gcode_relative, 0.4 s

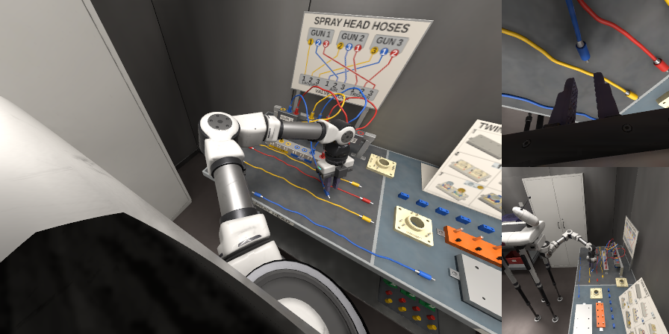R 710 -19 73, -9 -25 -96, 74 -67 11, 22. Base. Camera 236 42 595, 56 36 -75, 53 -85 0

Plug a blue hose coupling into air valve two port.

G91 G1 X9.3 Y-3.7 Z-22.2 A0.4 B2.0 C0.7 S22.3
